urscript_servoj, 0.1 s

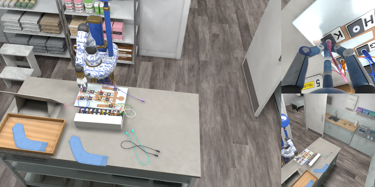R joints -6 17 -9 128 4 35 -32, 408 -15 54, 1 -1 -100, 89 45 0, 0, tips 0 -11 147, 4 9 147, -3 0 144. Torso joints 526. Base. Camera 1869 645 1796, -64 -6 -76, -11 99 1
servoj([-0.1081, 0.2890, -0.1589, 2.2409, 0.0622, 0.6084, -0.5638])
rq_move(255)
set_thumb([0.000, -0.011, 0.147])
set_index([0.004, 0.009, 0.147])
set_middle([-0.003, 0.000, 0.144])
set_torso([0.526])
set_base([0.000, 0.000, 0.0000])

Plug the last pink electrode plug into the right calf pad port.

servoj([-0.1069, 0.2903, -0.1583, 2.2394, 0.0632, 0.6102, -0.5655])
set_thumb([0.000, 0.002, 0.140])
set_index([-0.010, -0.006, 0.137])
set_middle([0.009, -0.005, 0.137])
set_base([0.000, 0.000, -0.0001])
